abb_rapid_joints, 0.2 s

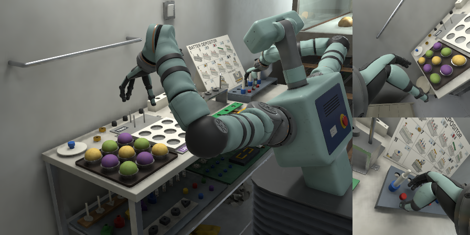R joints 70 117 -55 112 101 -56 65, 539 -463 75, 3 10 -99, 94 -34 0, 44, tips 13 11 104, 20 68 105, 6 67 105. L joints 132 123 -68 116 140 -114 67, 420 421 272, 0 0 -100, -100 -9 0, 81, tips 13 10 103, 18 -89 104, 3 -90 105. Torso joints 90. Base. Camera -279 1090 592, 60 -71 -37, -77 -63 -4
T_ROB_R: MoveAbsJ [70.1,116.9,-54.9,111.6,100.8,-55.5,65.1], vmax, fine, tool0;
T_ROB_R: g_MoveTo 43.5;
T_ROB_R: Set_thumb [12.7,11.1,104.1];
T_ROB_R: Set_index [20.2,67.5,105.2];
T_ROB_R: Set_middle [5.6,66.9,104.8];
T_ROB_L: MoveAbsJ [132.3,123.1,-68.3,115.5,140.4,-114.1,67.1], vmax, fine, tool0;
T_ROB_L: g_MoveTo 80.6;
T_ROB_L: Set_thumb [12.7,10.3,103.3];
T_ROB_L: Set_index [17.8,-89.0,104.3];
T_ROB_L: Set_middle [3.4,-89.5,105.2];
Set_torso [90.1];
Set_base [0.0,0.0,0.0];

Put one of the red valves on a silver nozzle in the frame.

T_ROB_R: MoveAbsJ [70.0,116.7,-54.9,111.6,100.5,-55.4,65.2], vmax, fine, tool0;
T_ROB_R: g_MoveTo 43.4;
T_ROB_R: Set_thumb [12.6,10.7,104.1];
T_ROB_R: Set_index [20.2,68.0,105.2];
T_ROB_R: Set_middle [5.6,66.8,104.9];
